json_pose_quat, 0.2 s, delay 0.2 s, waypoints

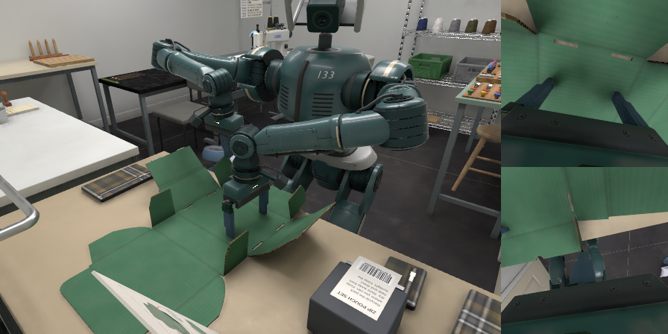R 323 -120 97, -12 1 -99, 0 -100 -1, 0. L 450 61 15, 0 -1 -100, 100 -1 0, 109. Base. Camera 930 487 501, -67 -58 -47, -65 76 -1
{"right": {"position": [0.323, -0.120, 0.097], "rotation": [0.003, -0.998, -0.002, 0.062], "gripper": 0.000}, "left": {"position": [0.450, 0.061, 0.015], "rotation": [0.002, 0.710, 0.704, -0.002], "gripper": 0.109}, "base": [0.000, 0.000, 0.000]}

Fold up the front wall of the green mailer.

{"right": {"position": [0.337, -0.120, 0.099], "rotation": [0.003, -0.998, 0.006, 0.060]}, "left": {"position": [0.450, 0.061, 0.007], "rotation": [0.002, 0.711, 0.703, -0.004], "gripper": 0.110}}
